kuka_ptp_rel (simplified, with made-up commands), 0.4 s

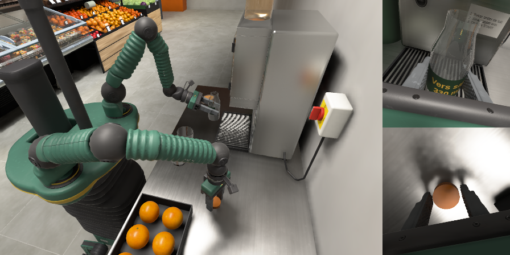R joints 12 61 42 74 -42 61 -117, 590 -90 13, 0 0 -100, -47 -88 0, 53. L joints 30 31 -6 142 143 66 -172, 520 363 129, 94 3 -35, 3 -100 0, 54. Torso joints 675. Base. Camera 640 -545 747, -21 75 -63, 97 25 -3

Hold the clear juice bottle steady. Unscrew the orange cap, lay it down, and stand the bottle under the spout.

R: PTP_REL {A1 0.06, A2 -0.14, A3 0.04, A4 0.15, A5 0.03, A6 -0.01, A7 0.03}
R: GRIP(68.5)
L: PTP_REL {A1 -12.58, A2 8.06, A3 -7.42, A4 -10.64, A5 5.38, A6 -0.96, A7 6.26}
L: GRIP(49.0)
